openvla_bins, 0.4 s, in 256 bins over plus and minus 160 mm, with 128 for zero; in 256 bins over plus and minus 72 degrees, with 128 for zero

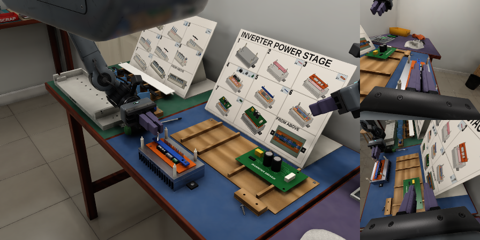R 330 -30 817, -46 24 86, 80 -31 52, 22. L -64 22 952, 59 48 -65, -80 30 -52, 7. Base. Camera 601, -1 -86 -51

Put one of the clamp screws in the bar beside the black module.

128 128 128 128 128 128 58 128 139 134 128 128 127 0 128 128 128
